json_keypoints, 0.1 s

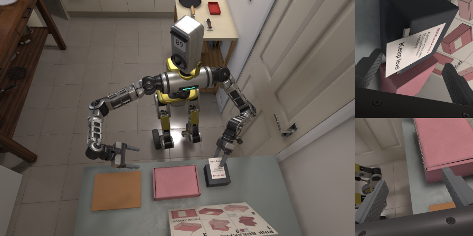R 442 -353 1030, 15 81 -57, 99 -16 4, 79. L 524 71 953, 61 -46 -64, 69 -9 72, 88. Base. Camera 802 -301 2018, -47 17 -86, 24 97 6
{"right": {"points": [424.0, -449.8, 1098.6, 392.9, -345.3, 1028.0, 491.0, -361.0, 1031.5]}, "left": {"points": [450.1, 125.9, 1030.8, 560.8, 66.2, 992.3, 486.3, 75.8, 914.6]}, "base": [0.0, 0.0, 0.000]}

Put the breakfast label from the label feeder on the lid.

{"left": {"points": [450.6, 125.4, 1030.0, 561.4, 65.7, 991.5, 486.9, 75.4, 913.8]}}
